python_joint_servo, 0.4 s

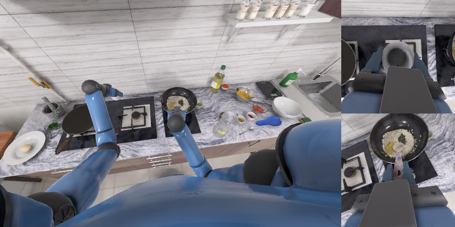R joints -28 -2 132 -31 -91 31, 498 -123 253, 72 -20 -67, -26 -96 1, 25. L joints 9 30 97 13 -93 -18, 692 259 274, 57 -14 -81, -24 -97 0, 69. Torso joints 831. Base. Head -10 56. Camera 100 -13 837, 55 -10 -83, -17 -98 0
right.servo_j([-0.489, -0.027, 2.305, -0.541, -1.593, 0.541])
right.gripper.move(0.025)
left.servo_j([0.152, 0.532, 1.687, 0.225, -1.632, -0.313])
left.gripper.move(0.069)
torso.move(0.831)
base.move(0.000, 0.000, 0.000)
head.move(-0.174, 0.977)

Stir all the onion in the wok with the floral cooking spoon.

right.servo_j([-0.445, -0.008, 2.249, -0.517, -1.521, 0.530])
right.gripper.move(0.011)
left.servo_j([0.151, 0.532, 1.690, 0.224, -1.633, -0.313])
left.gripper.move(0.059)
head.move(-0.172, 0.977)
